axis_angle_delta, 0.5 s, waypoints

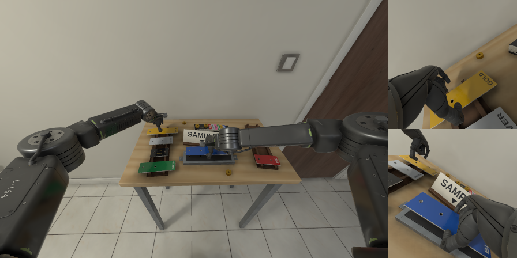R 528 -69 54, 0 24 -97, 100 0 0, 29, tips 13 12 91, 13 68 92, 5 38 54, -8 35 49, -17 32 46. L 713 162 48, 1 -16 -99, -100 -7 0, 32, tips 13 -9 91, 13 -70 92, 5 -37 62, -8 -34 55, -18 -33 50. Base. Camera 140 -2 508, 77 -2 -64, -2 -100 0

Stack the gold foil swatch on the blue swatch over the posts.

right position: 0.2 0.0 -0.8; gripper: 1.3; thumb: 0.0 0.4 -0.1; index: 0.1 -0.5 -0.1; middle: 0.0 0.0 0.0; ring: 0.0 0.0 0.0; little: 0.0 0.0 0.0
left position: 0.0 0.0 -1.0; rotation: -0.55 0.80 0.22 0.4; gripper: 3.2; thumb: 0.0 0.0 0.0; index: 0.0 0.0 0.0; middle: 0.0 0.0 -0.1; ring: 0.0 0.0 0.0; little: 0.1 0.0 0.0
base: 0.0 0.0 0.0
